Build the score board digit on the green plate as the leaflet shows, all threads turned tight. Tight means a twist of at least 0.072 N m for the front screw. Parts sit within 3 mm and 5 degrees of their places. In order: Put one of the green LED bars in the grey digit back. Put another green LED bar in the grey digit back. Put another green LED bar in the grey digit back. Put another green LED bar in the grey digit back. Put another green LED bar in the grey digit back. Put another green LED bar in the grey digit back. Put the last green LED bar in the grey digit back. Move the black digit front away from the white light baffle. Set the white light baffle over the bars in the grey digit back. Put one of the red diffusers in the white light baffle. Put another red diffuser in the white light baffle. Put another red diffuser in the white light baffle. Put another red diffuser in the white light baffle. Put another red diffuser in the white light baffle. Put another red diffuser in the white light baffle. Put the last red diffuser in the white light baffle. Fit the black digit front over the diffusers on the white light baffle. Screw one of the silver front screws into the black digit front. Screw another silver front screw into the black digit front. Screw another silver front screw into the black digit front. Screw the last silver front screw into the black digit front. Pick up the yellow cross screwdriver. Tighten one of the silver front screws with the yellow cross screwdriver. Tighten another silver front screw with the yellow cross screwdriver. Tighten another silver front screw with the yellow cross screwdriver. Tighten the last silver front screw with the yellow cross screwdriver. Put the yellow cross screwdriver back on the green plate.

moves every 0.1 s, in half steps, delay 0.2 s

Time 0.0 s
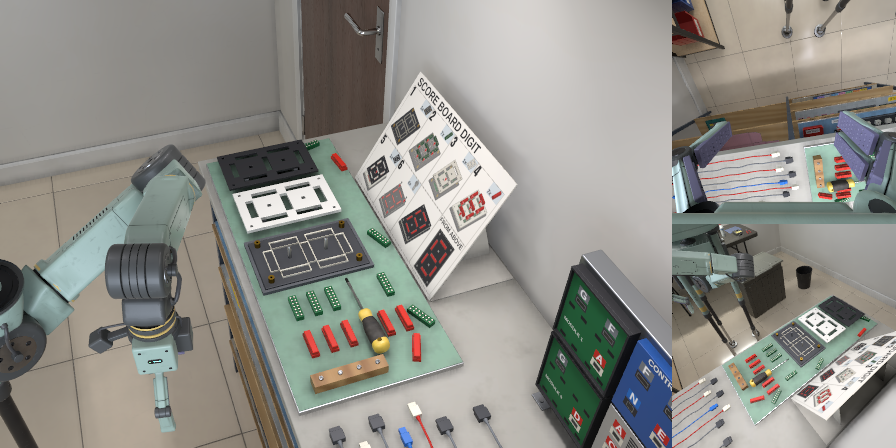C542 R439723409500600500487500599120e430694494

hold
B501502501
B505508505
B511516511
B516523517
B520530521
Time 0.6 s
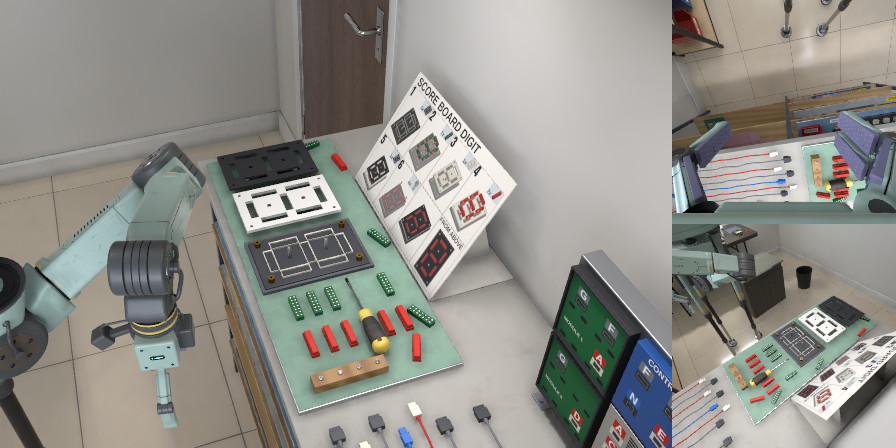C542 R441723414500600500485500599120e431694499

B523535524
B526539526
B527541528
B527541528
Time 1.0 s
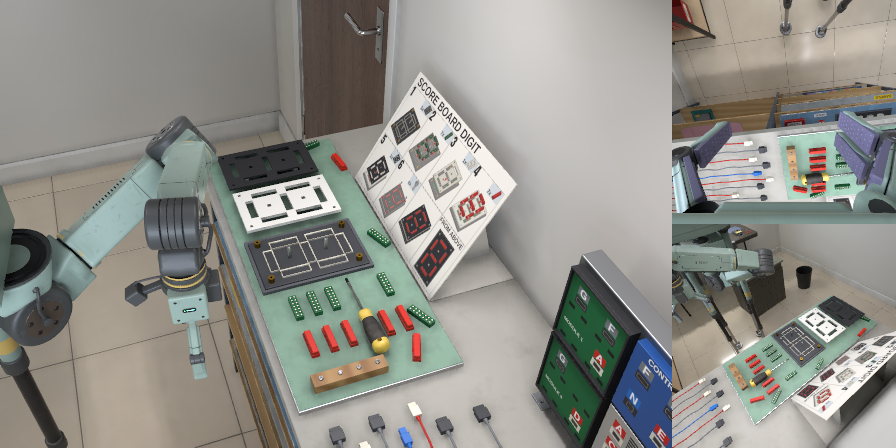C542 R449723439500600500479500598120e434694522

B526540527
B524536525
B520530521
B516524517
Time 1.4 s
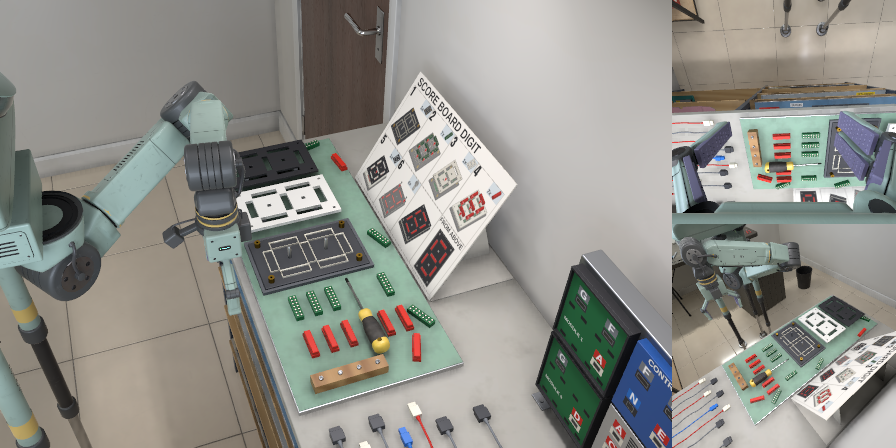C542 R457723468500600500471500596120e435694549

B511517512
B506509507
hold
hold
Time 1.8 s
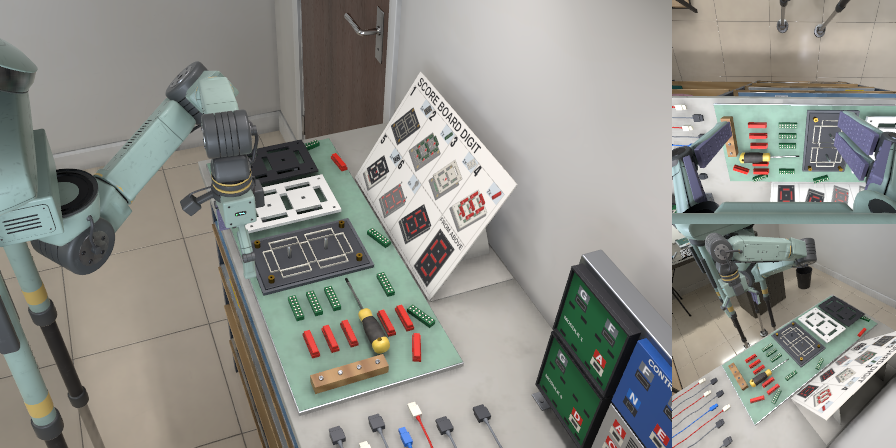C542 R459723482500600499467500594120e434694563

hold
hold
hold
R504506501500490500460
R510514504500478500460
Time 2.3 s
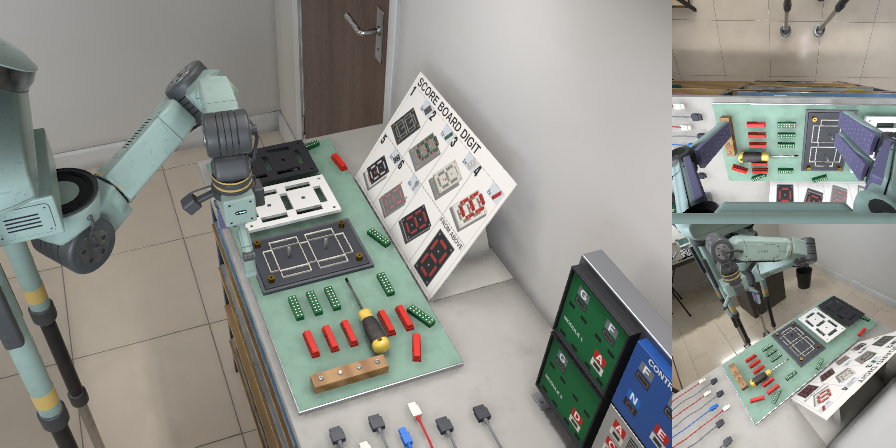C542 R459723482500600500467500594120e434694562

R520528509500460500460
R528538512500444500460
R534544515500434500460
R535548516500430500460
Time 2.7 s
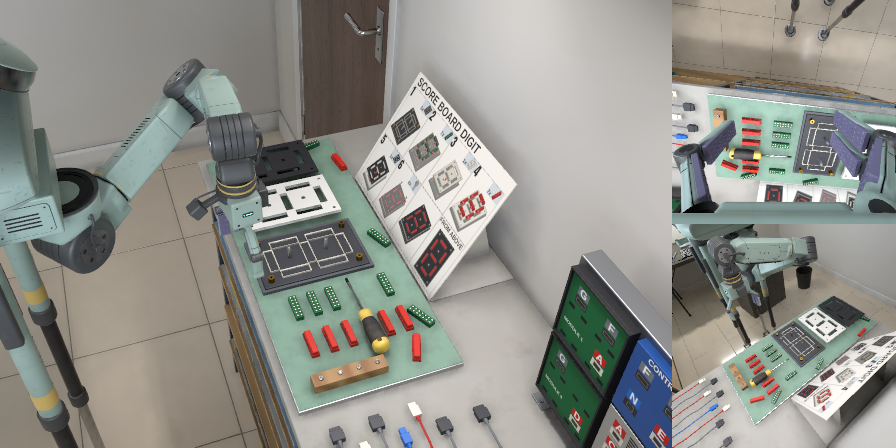C542 R462727483500600500448500586105e432693564

R535548516499428499460
R534546515500430497460e493502507
R534544515501430499460e506516506
R535546513500430500460
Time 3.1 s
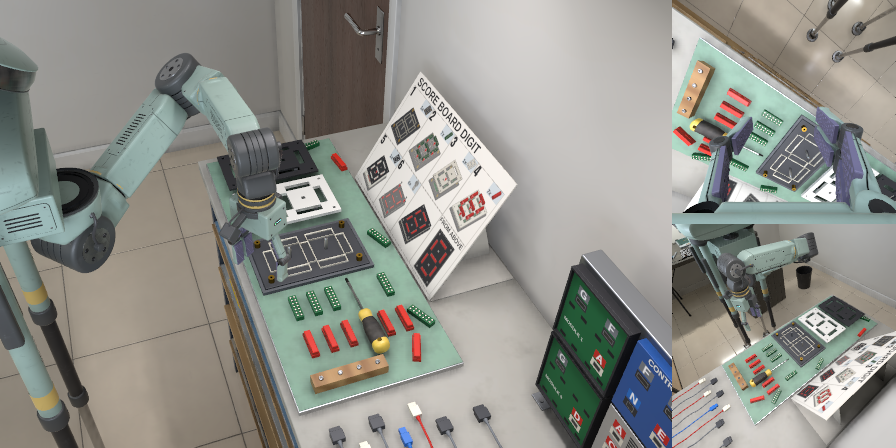C542 R469737486500600500413500549069e428692565

R535546513499430499466e507520504
R534548515500430497500e511530506
R530554513500438500500e510524504
R525556512500448500500e506514503
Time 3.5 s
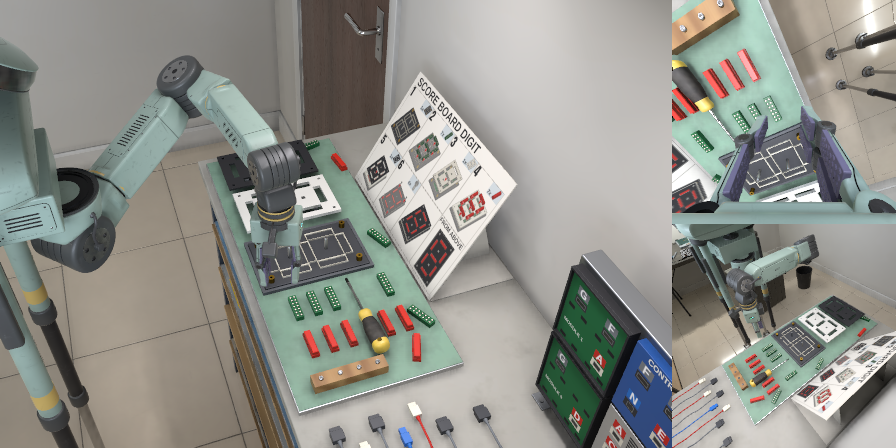C542 R477747489500600500400500500033e431696566

R515548507500468500500
R506538503501486499500
R500524500
R499514499
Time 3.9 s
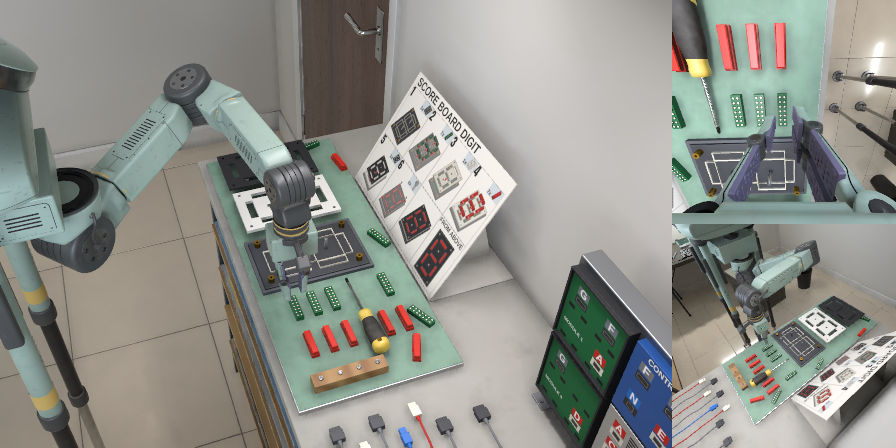C542 R481758491499600500405499468021e432699567

R500506500
hold
R500500500
hold
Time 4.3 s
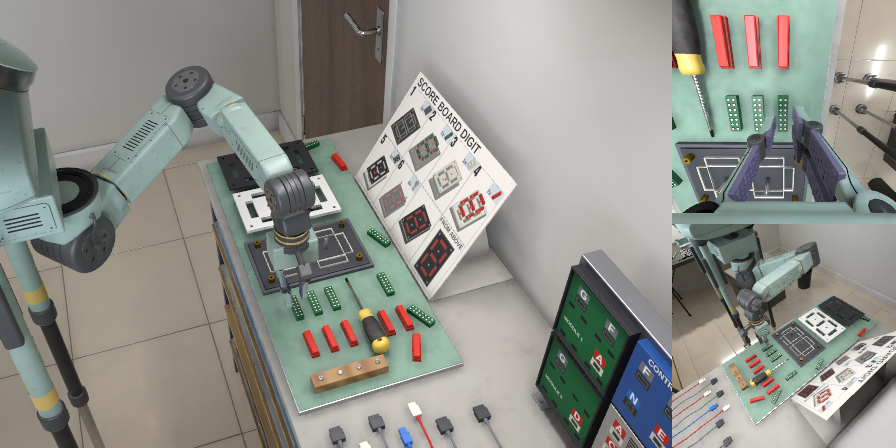C542 R481761491500600501405500468021e432700567

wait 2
R501516501500500500503
R503532503
R501540501
R500536500
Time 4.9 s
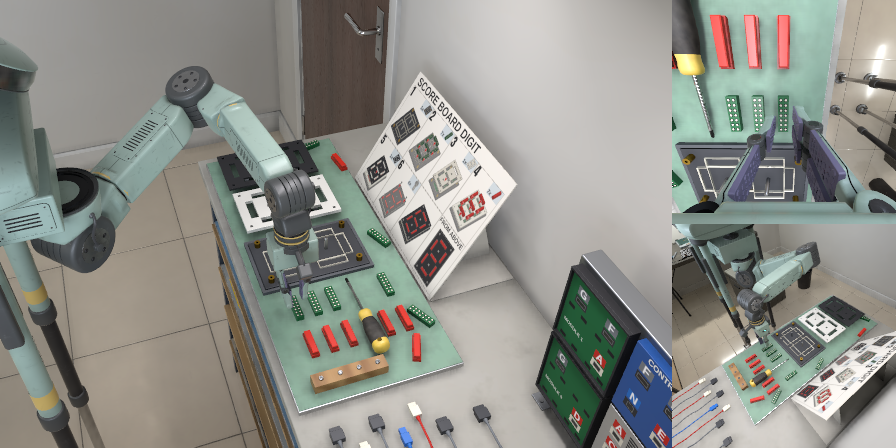C542 R481763491500600501405500468023e432701567

R500520500
R500506500
hold
R500500500499502499487
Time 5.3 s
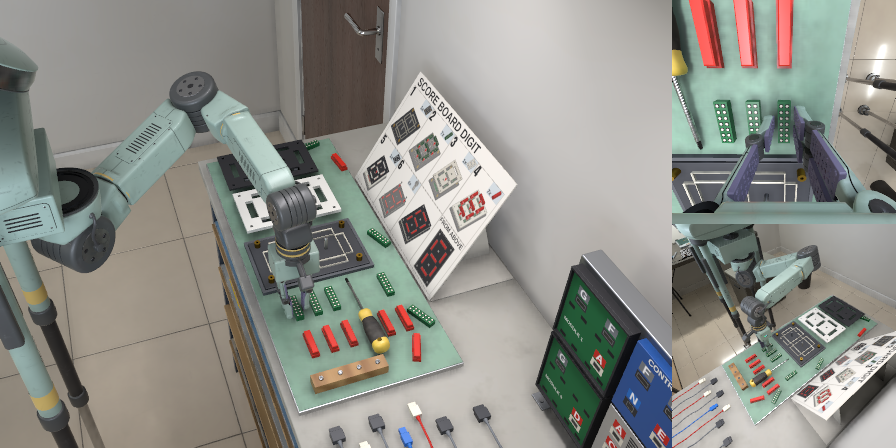C542 R481769491500600501405500468024e433703567

hold
R499500501500500500500
hold
R500500500
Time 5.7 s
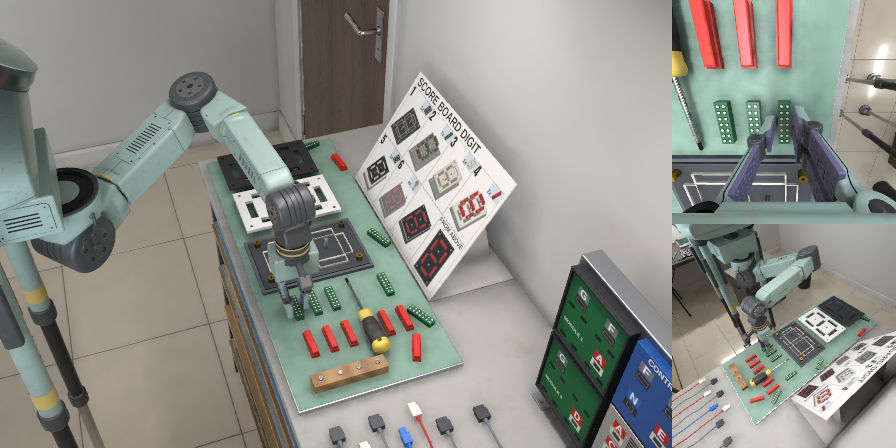C542 R481769491500600500405500469016e433704568

hold
R500500500500500500494
hold
hold
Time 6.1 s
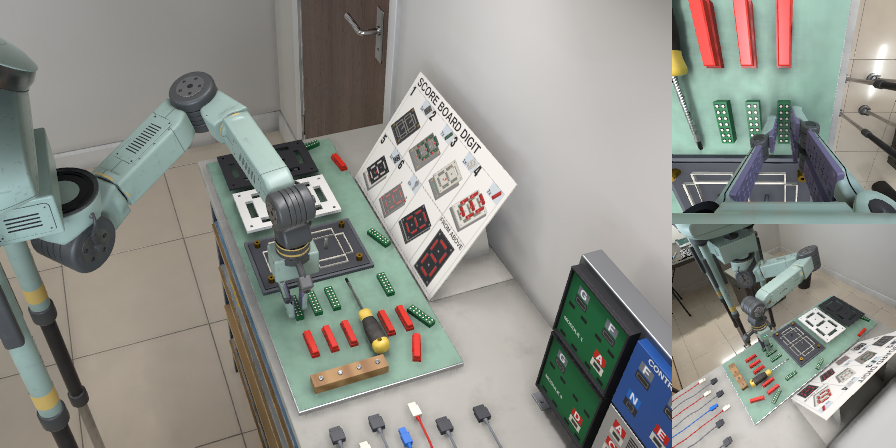C542 R481769491500600500405500468016e433703568

R500482500
R500462500
R497438508
R491426520
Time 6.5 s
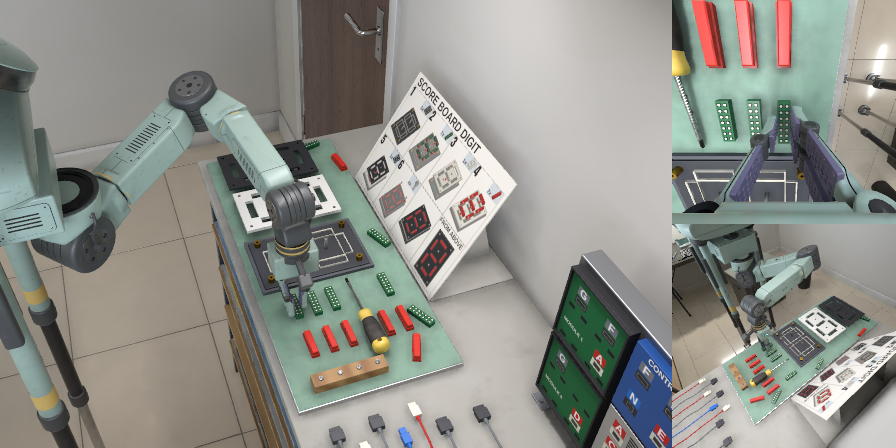C542 R481765491501600500405501469016e432702567

R478442552
R465470582
R456490604
R453500610
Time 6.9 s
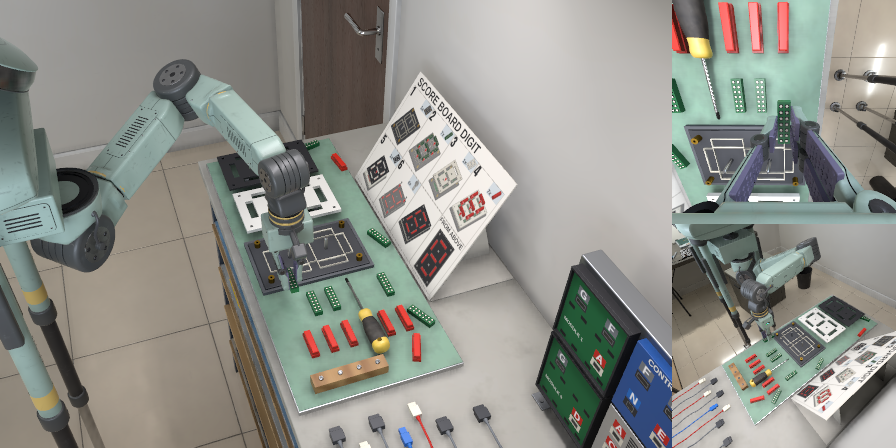C542 R477754501501600500405501468016e421698573

R459520596
R469536569
R485544537
R496540513
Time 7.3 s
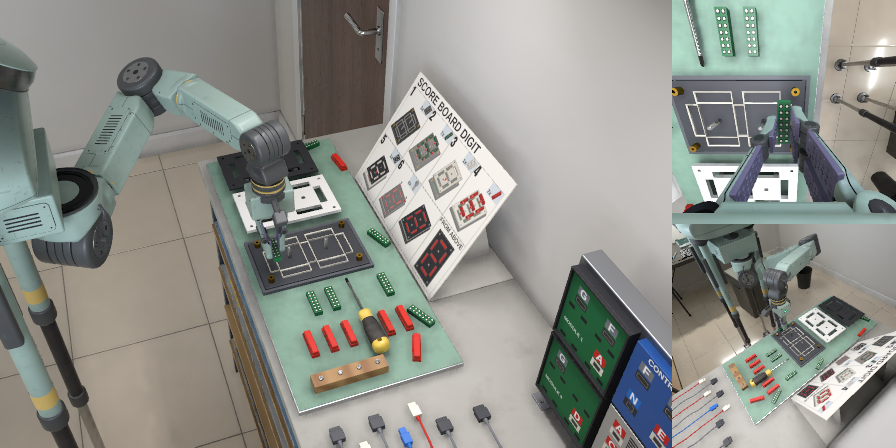C542 R469757521501600500405501468016e402705582

R499530501
R500516500
hold
R500502500
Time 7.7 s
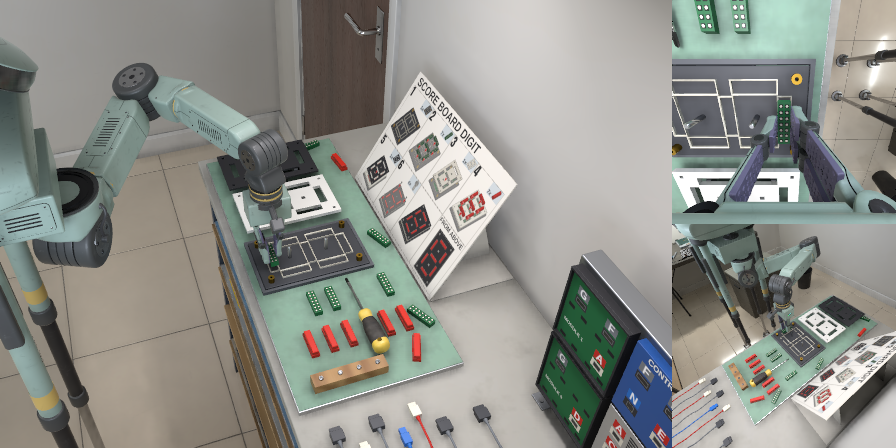C542 R468763523500600500405500469016e401707583

hold
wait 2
R500504500507498504500
R497508500513498504500
R499510499511498503500
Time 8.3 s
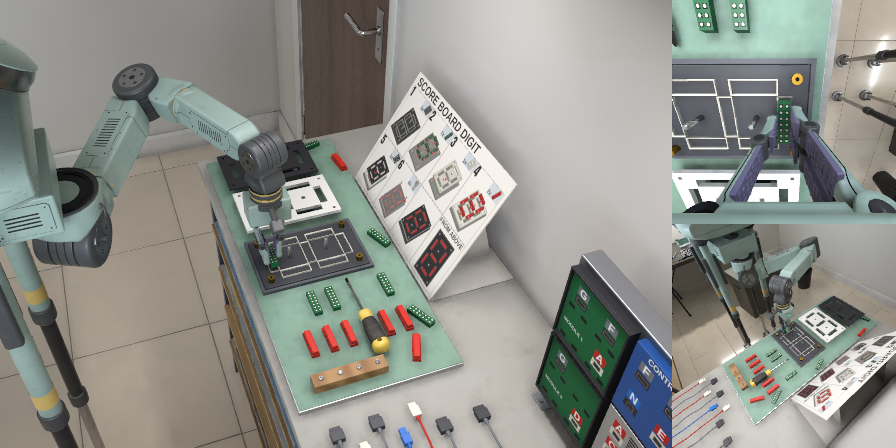C542 R468763523500600500405500468016e402707583

R500510500
R501506499
R501504496
R501506496493500499500
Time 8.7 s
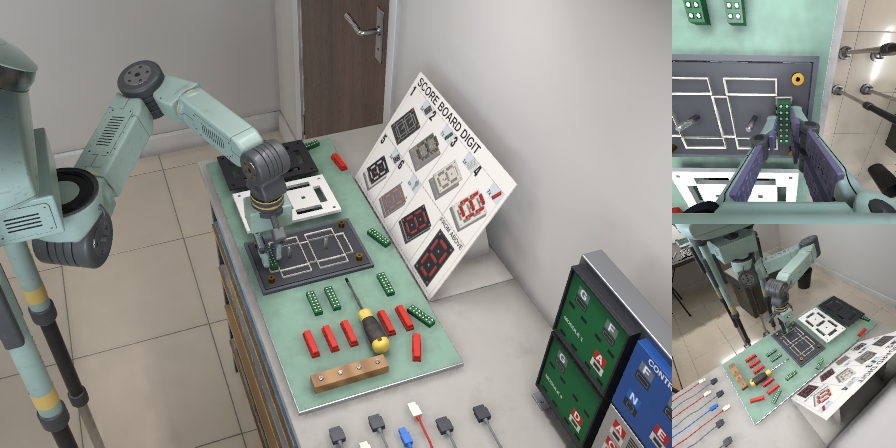C542 R468765523498600507406500467016e405705582

R500510500487500496500
R499508501487500496500
hold
hold
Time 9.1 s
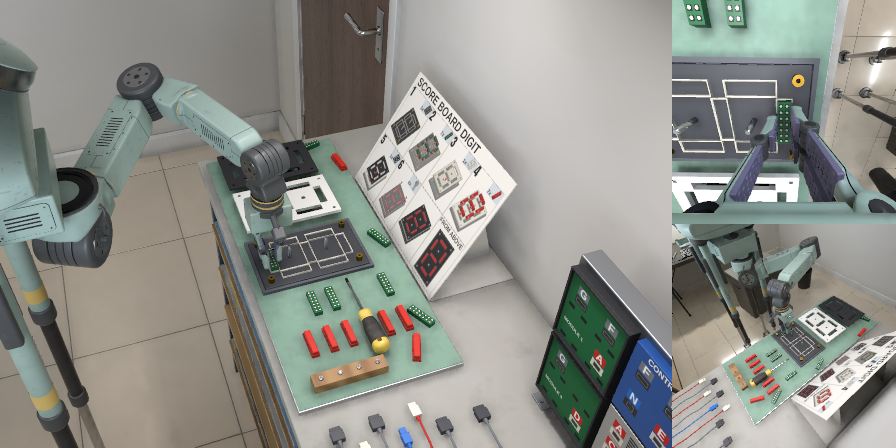C542 R468766522500600501406500467016e401709584

R500506500500502500510
hold
R501504499500500500500
hold
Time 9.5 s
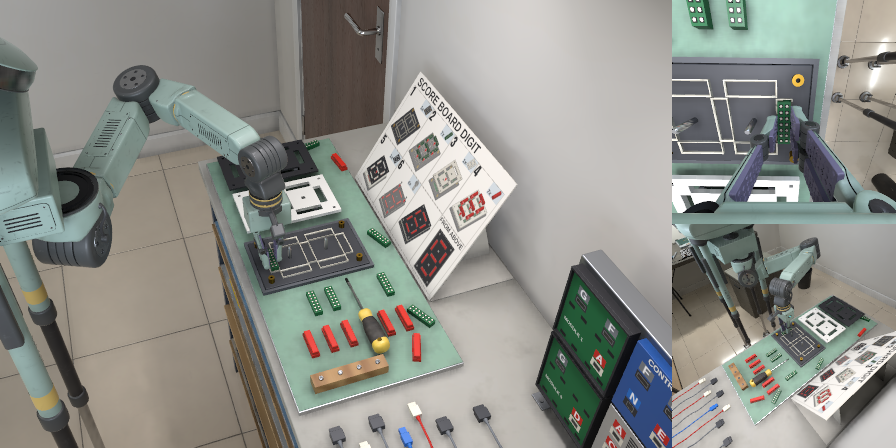C542 R468767522501600500405500468020e401709584

R500496500
R500482500
R501464499
R506444492
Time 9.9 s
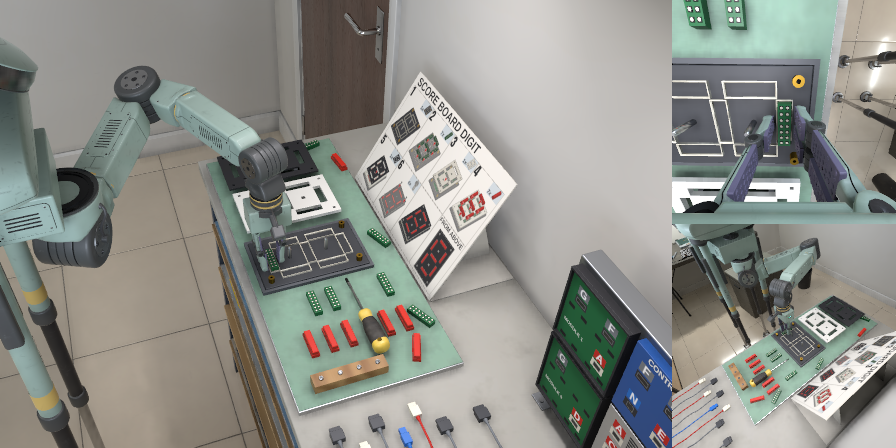C542 R468767522500600500405500467026e401708583

R514436480
R536450454
R559474429
R572494413501502501500
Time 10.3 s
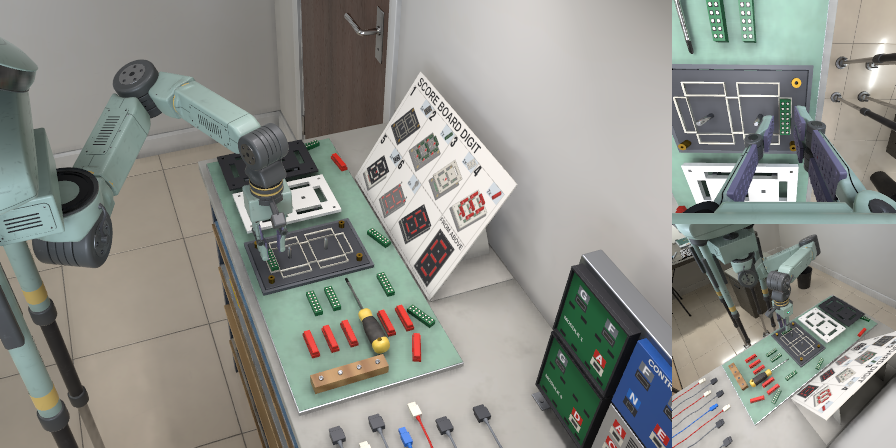C542 R470755519501600500405501467026e407702580

R573502409
R565510417
R552522436499500499500
R532530464
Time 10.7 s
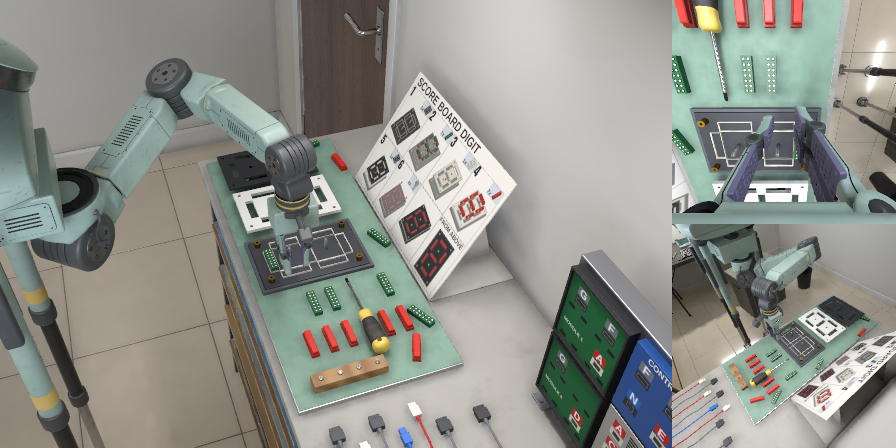C542 R485754501499600501405500468026e429698568

R514532486
R503524497
R500516500
hold
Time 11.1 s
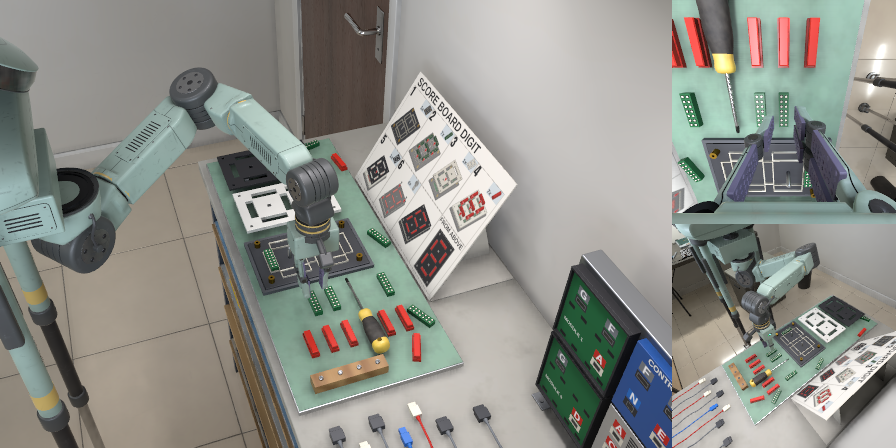C542 R490759495499600500405500468026e435701565

R500504500
hold
hold
hold
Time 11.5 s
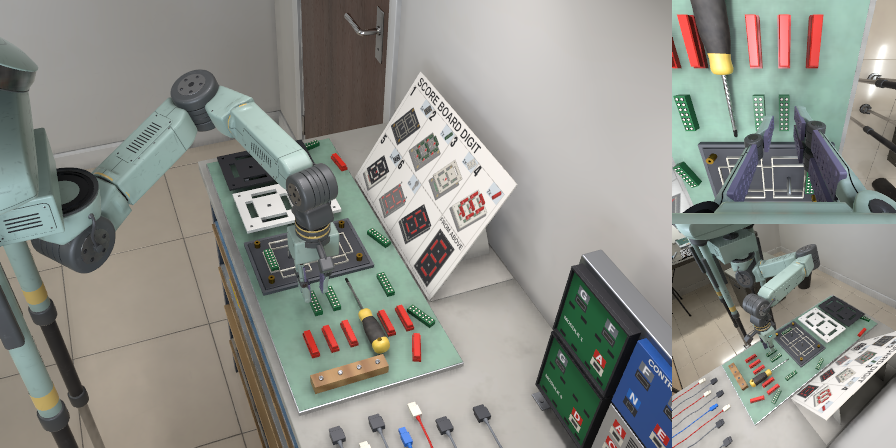C542 R490761494500600500405500468026e435701565

R500516500
R500532500
R500538500
R500534500
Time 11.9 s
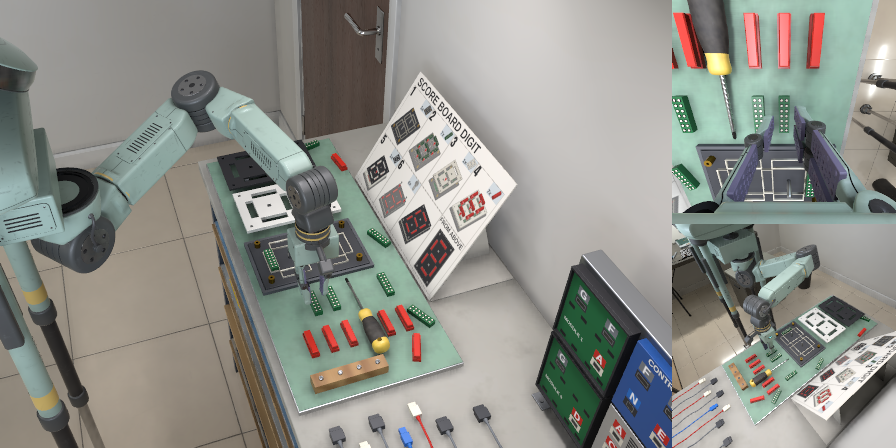C542 R490764495500600500405500468026e435703566

R500522500
hold
hold
R500500500500500500485
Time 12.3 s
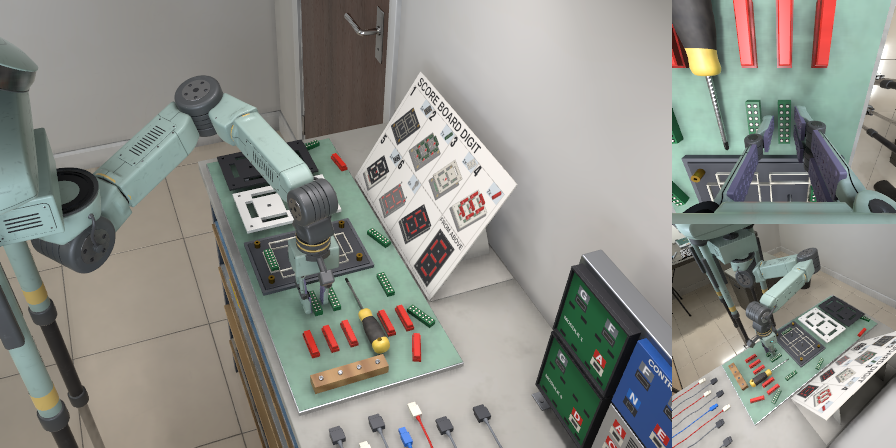C542 R490769495500600500405500468026e436705566

R500500500
hold
hold
hold
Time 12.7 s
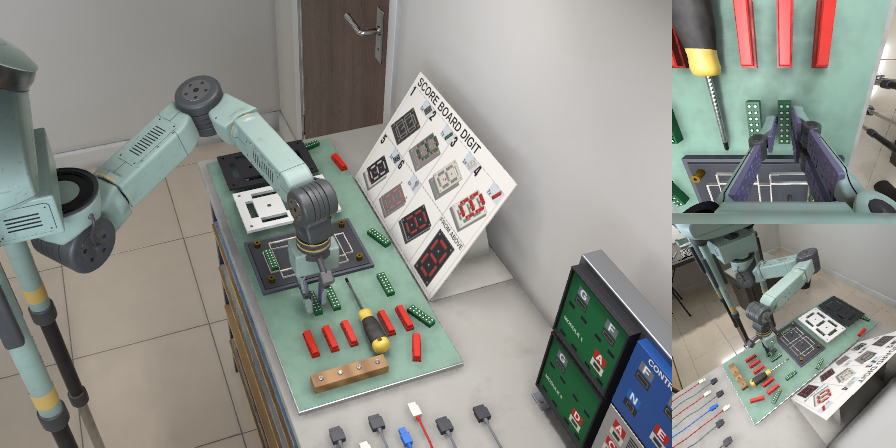C542 R490769494500600500405500468016e436705566

hold
R500500500500500500494
hold
hold
hold
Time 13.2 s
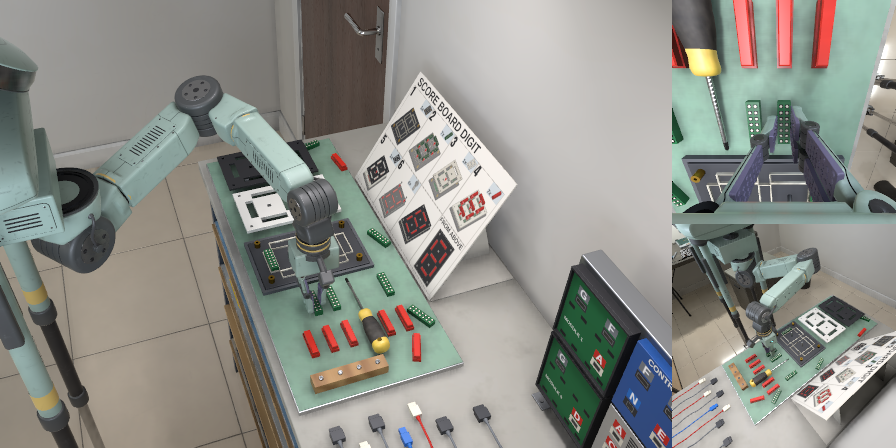C542 R490769494500600500405500468016e436705566

hold
R500480500
R499460501
R498436510
R498426524
R495442558
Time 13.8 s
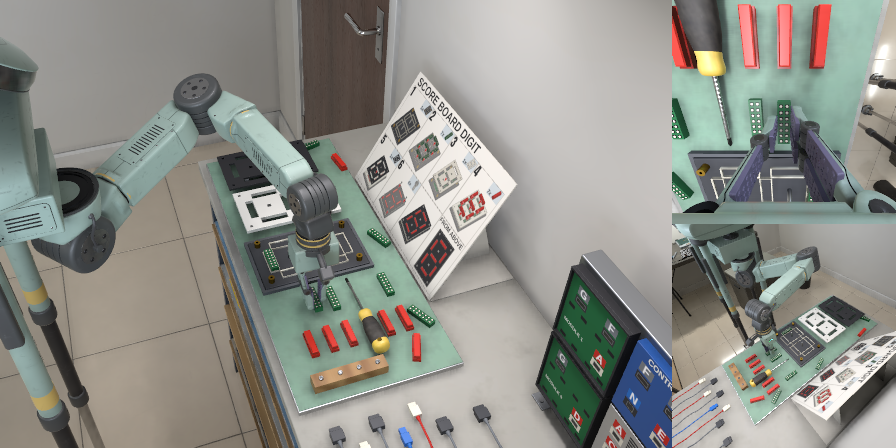C542 R490763495500600500405500468015e434701566

R490472590
R489492614
R487502619
R489518600
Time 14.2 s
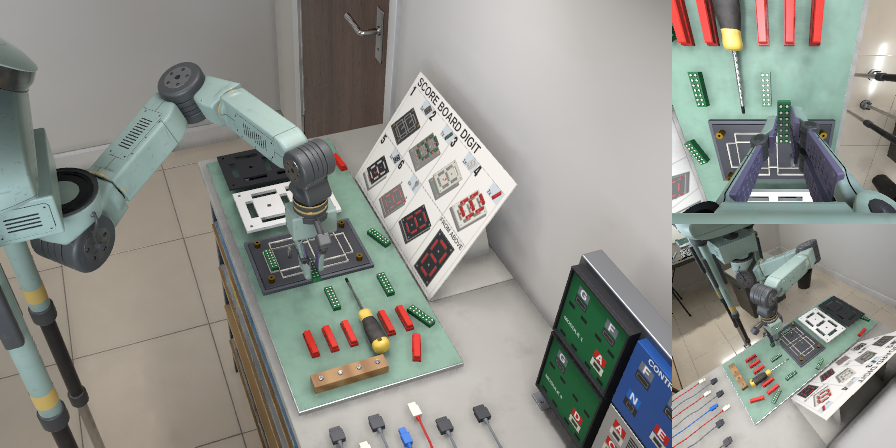C542 R489753509500600500405500468015e422700573

R492536578
R497544542
R500542517
R500528503
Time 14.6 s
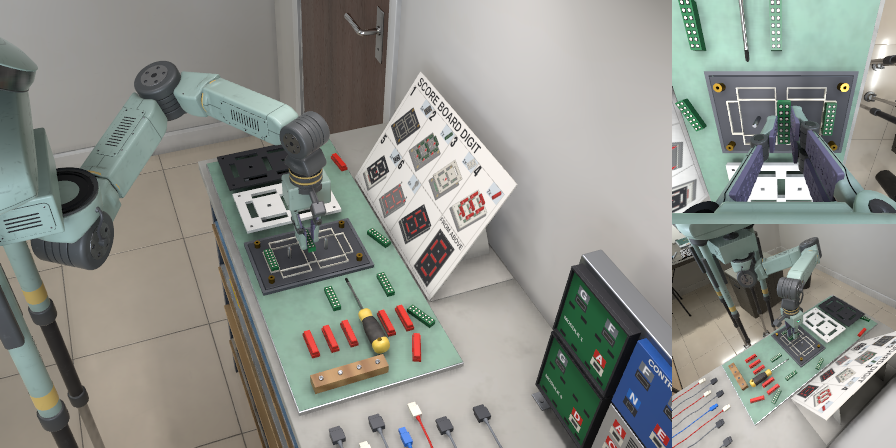C542 R487758528500600500405500468015e412705579

R500516500
hold
R499504499
hold
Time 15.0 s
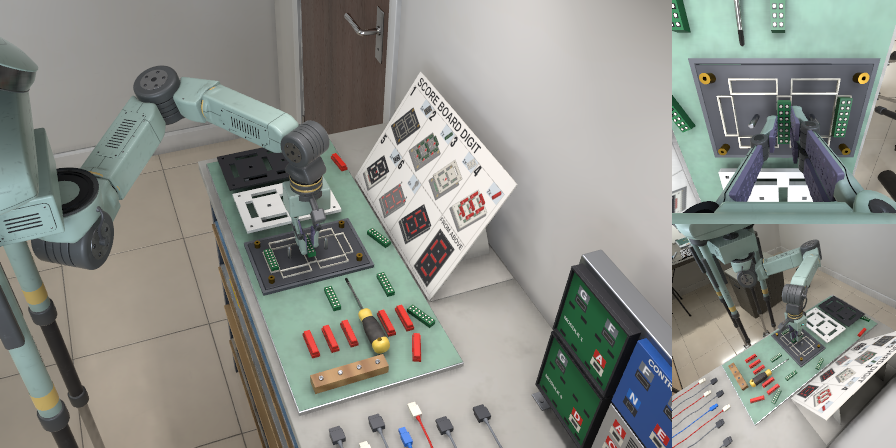C542 R487763529500600500405500468015e412707580

hold
hold
R501502499507498501500
R501508499513498504500
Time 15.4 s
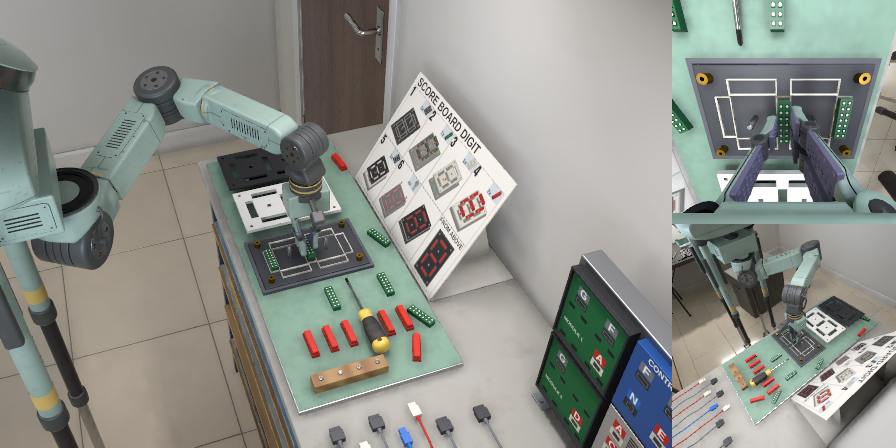C542 R487764529500600500405500468015e412707580

R501510499511498503500
R500510500
R500506497
R501504496
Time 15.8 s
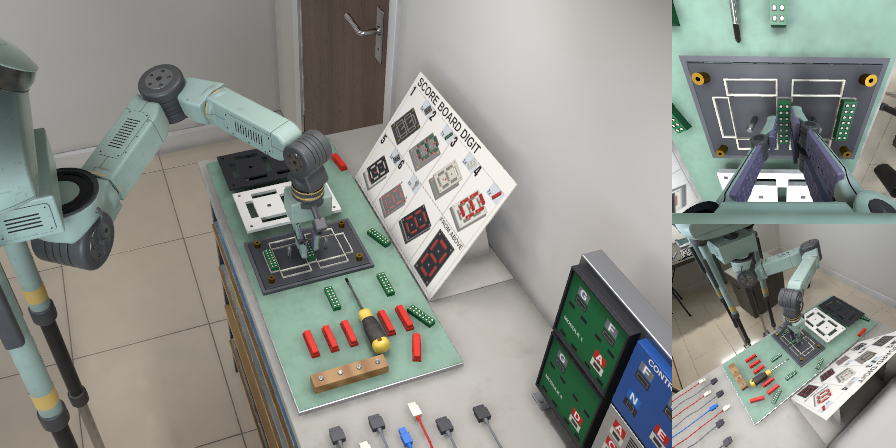C542 R487765529498600507406500467015e415705578

R501506496493500499500
R500510500486500497500
R500508500487500496500
hold
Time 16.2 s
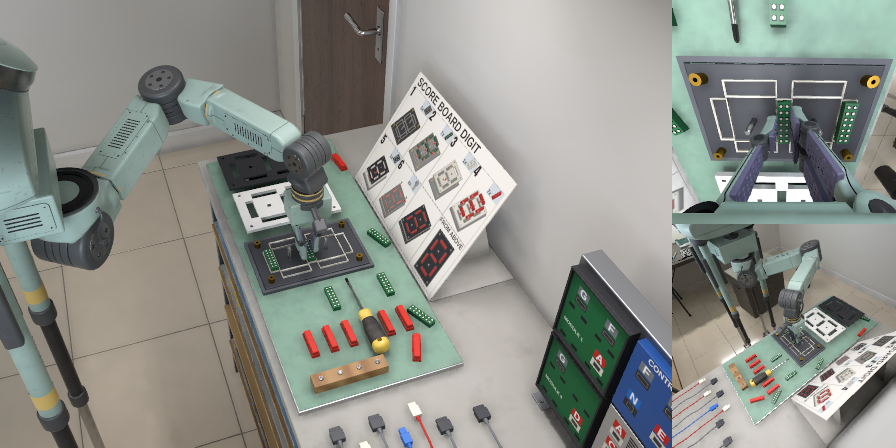C542 R487766529499600502406500467015e414708579

R500506497
hold
R500506497500500500511
hold
hold
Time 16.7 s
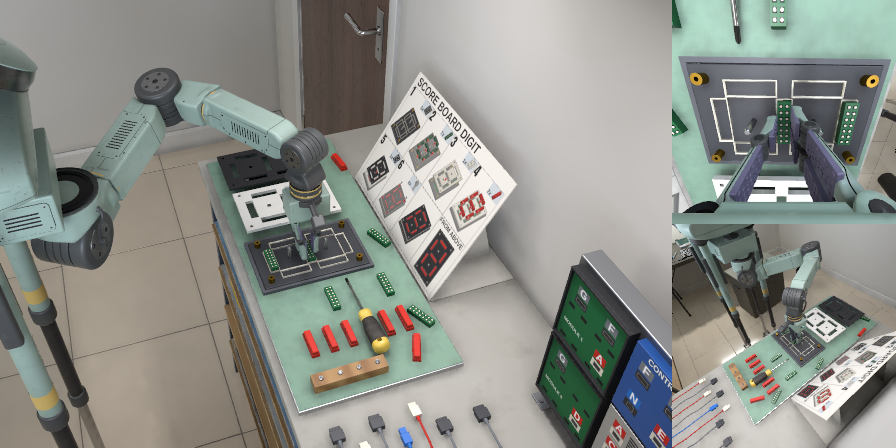C542 R487766529500600500406500467015e413708580

hold
R500496500
R500484500
R501468499
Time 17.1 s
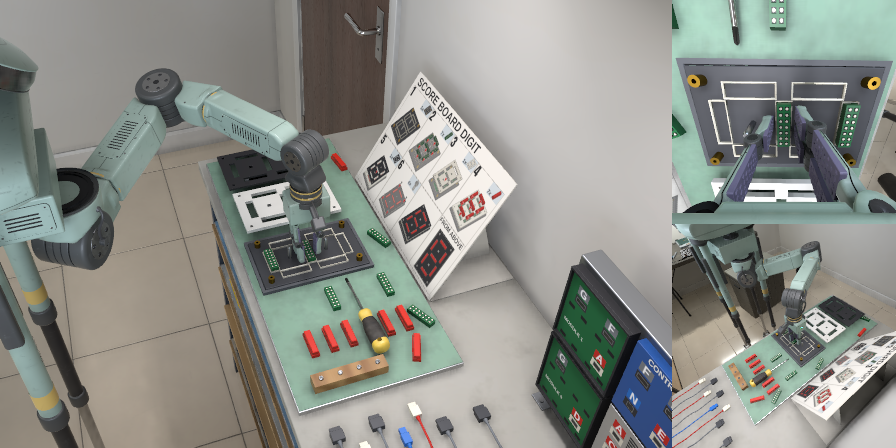C542 R487767528500600500406500467027e413709580

R503446492
R509432480
R520446449500502500500
R532472421
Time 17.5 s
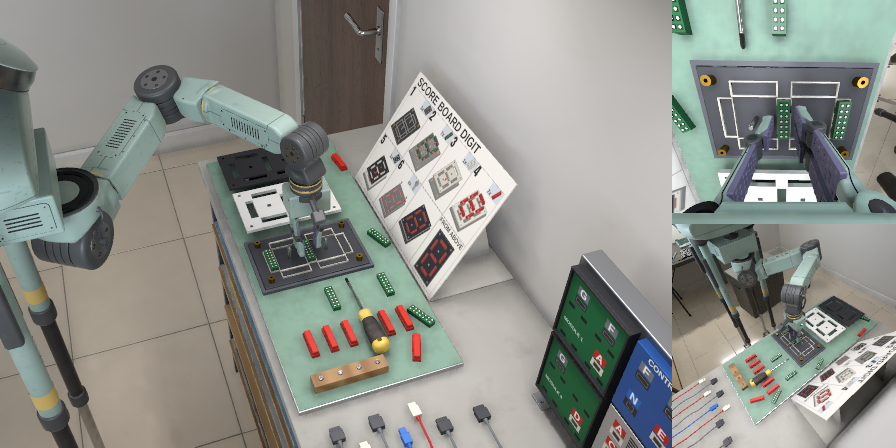C542 R487759527500600500406500467027e414704578

R541492399
R544500396
R536512409
R528524428
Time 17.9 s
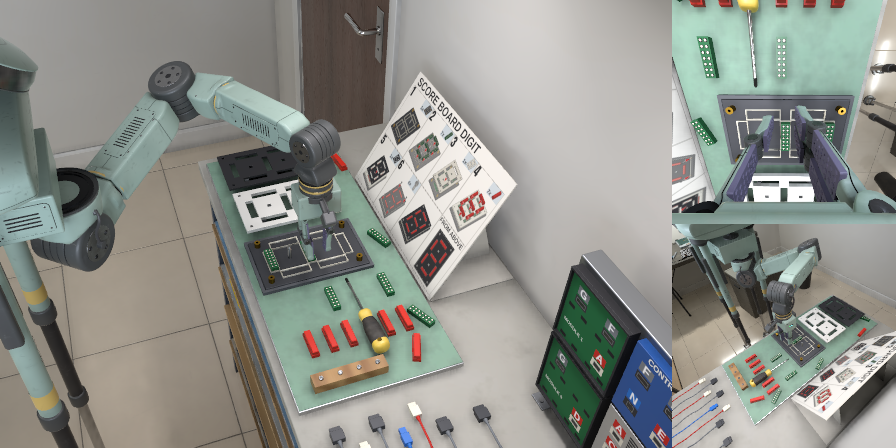C542 R494753510500600500405500468027e429700569

R517530458
R507530482
R501524496
R500514500
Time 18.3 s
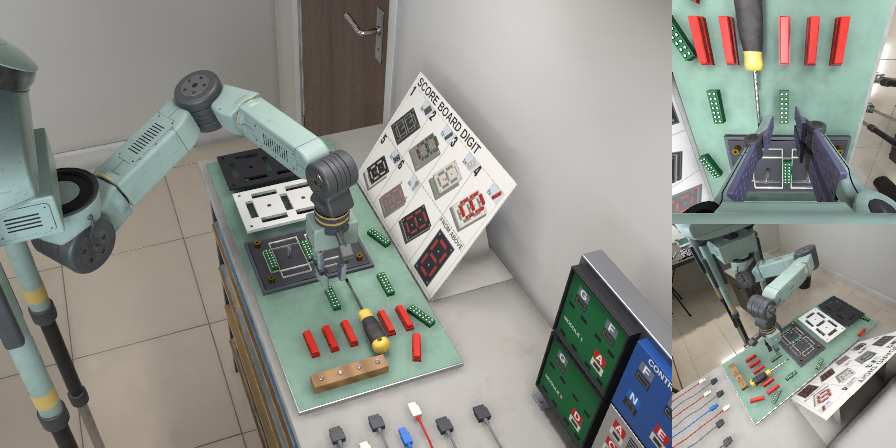C542 R499758498500600501405500468027e438701563

hold
R499502501
hold
hold
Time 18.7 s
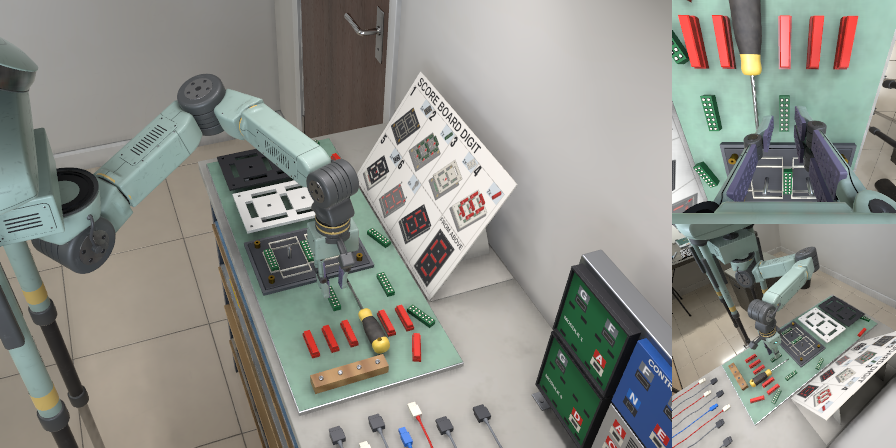C542 R499761497500600500405500468027e438702563

hold
R500516500
R500532503
R500540503
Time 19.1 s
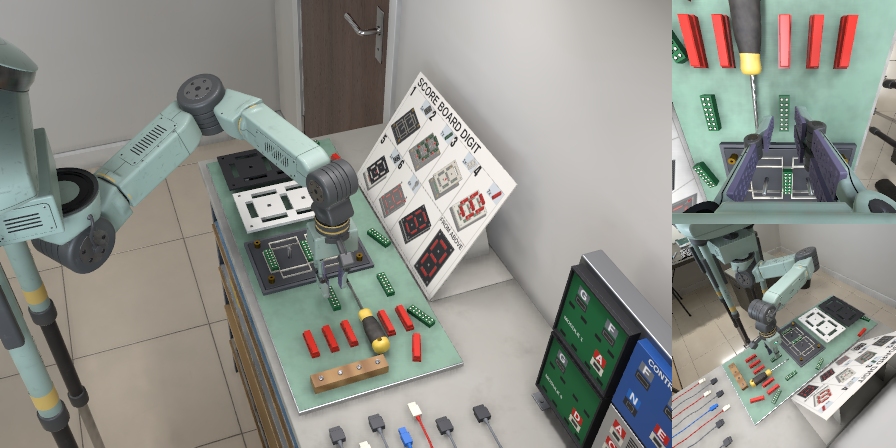C542 R499762498500600500405500468027e438703564

R499536501
R499522499
hold
hold
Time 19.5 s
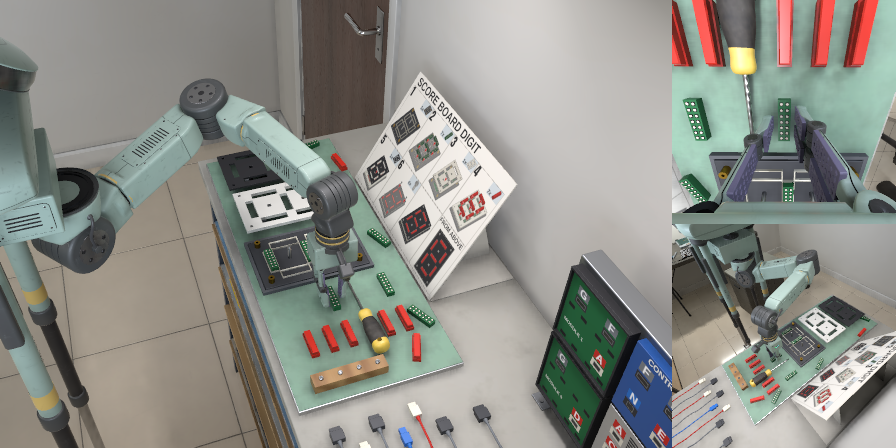C542 R499769498500600500405500468027e438706564

R500500500500500500485
hold
hold
hold
hold
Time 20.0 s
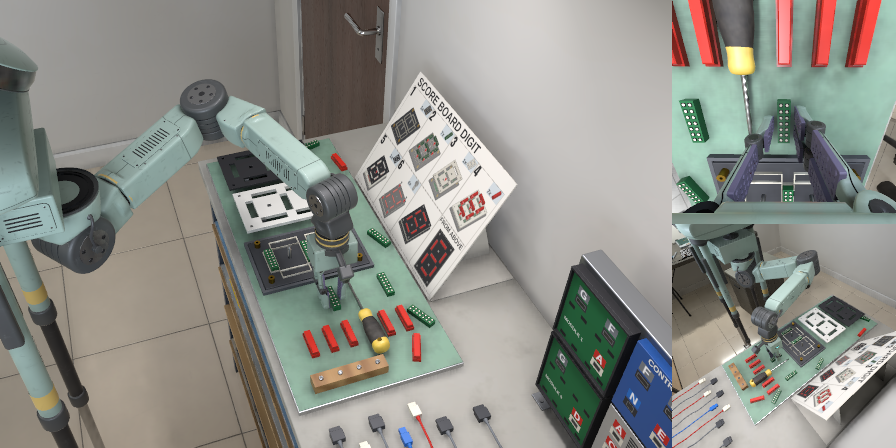C542 R499769498500600500405500468019e438706564

hold
R500500500500500500494
hold
hold
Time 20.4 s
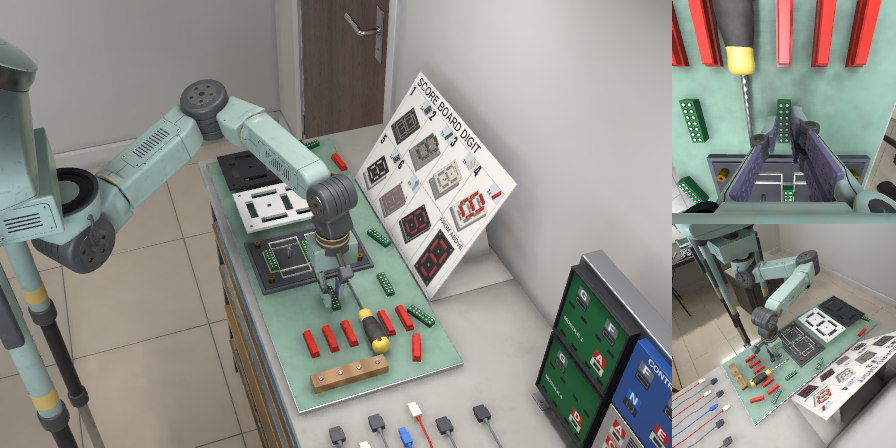C542 R499769498500600500405500468016e438706564

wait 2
R500480500
R501458501
R503434511
R505422528
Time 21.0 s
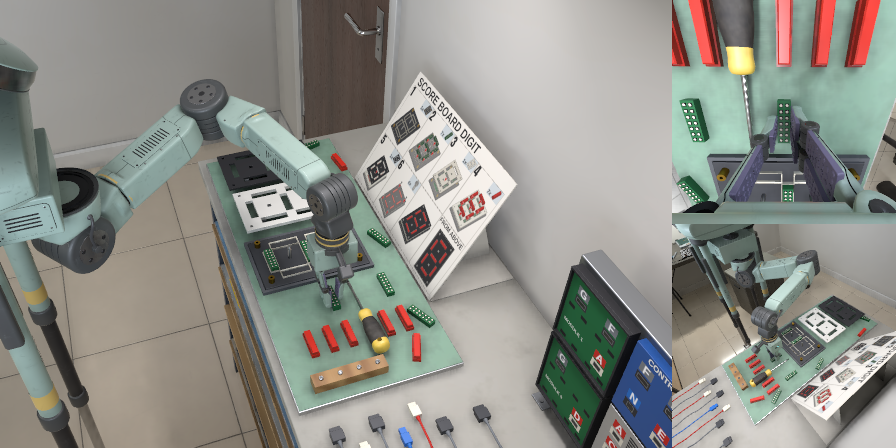C542 R499766498500600500405500468016e438704564

R511442565
R517472601
R523494620
R523502626
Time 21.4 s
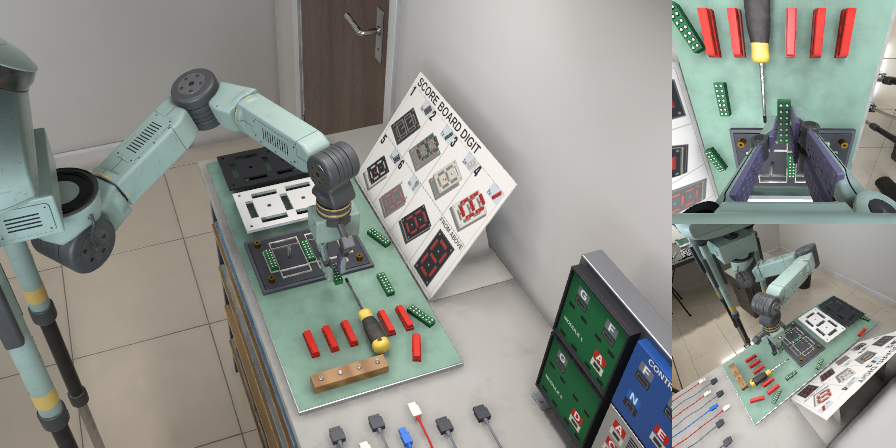C542 R501754507500600500405500468016e432700567

R518520608
R515536586
R509546547
R504542518
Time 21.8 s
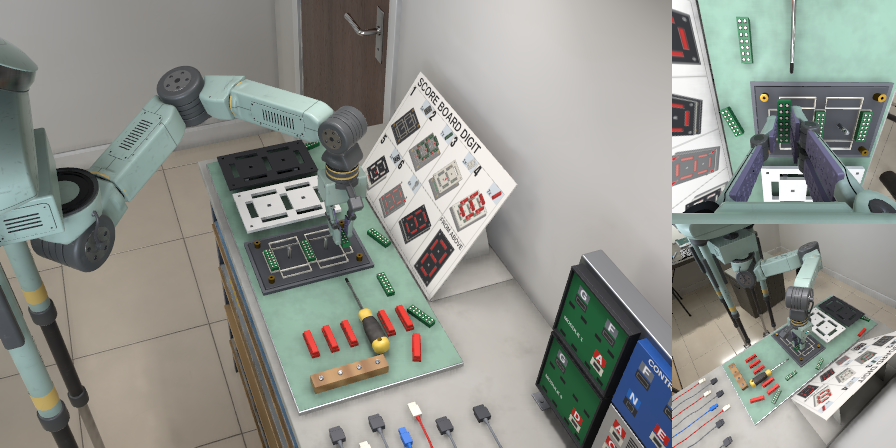C542 R505756531500600500405500468016e425705573

R501528501
R500514500
R499508499
hold
